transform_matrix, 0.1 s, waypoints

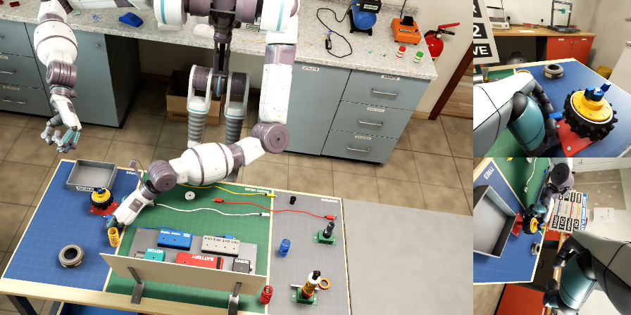R 573 -487 207, 71 -41 -57, 50 87 0, 13, tips 24 35 134, 26 81 135, 9 55 93. L 690 -278 2, -9 -57 -82, -99 16 0, 2, tips 24 -41 132, 27 -72 135, 8 -54 82. Base. Camera 1475 116 1293, -67 0 -74, -10 99 10
right matrix: -0.500 0.497 0.709 0.573 0.283 0.868 -0.409 -0.487 -0.818 -0.004 -0.575 0.207; gripper: 0.013; thumb: 0.024 0.035 0.134; index: 0.026 0.081 0.135; middle: 0.009 0.055 0.093
left matrix: -0.130 -0.987 -0.090 0.690 -0.806 0.158 -0.571 -0.278 0.578 -0.001 -0.816 0.002; gripper: 0.002; thumb: 0.024 -0.041 0.132; index: 0.027 -0.072 0.135; middle: 0.008 -0.054 0.082
base: 0.000 0.000 0.000

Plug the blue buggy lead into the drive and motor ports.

right matrix: -0.499 0.502 0.707 0.573 0.292 0.865 -0.408 -0.488 -0.816 0.003 -0.578 0.208; gripper: 0.012; index: 0.025 0.081 0.135
left matrix: -0.130 -0.987 -0.089 0.690 -0.806 0.158 -0.571 -0.278 0.578 -0.003 -0.816 0.042; gripper: 0.000; thumb: 0.025 -0.042 0.132; index: 0.028 -0.069 0.134; middle: 0.008 -0.055 0.081
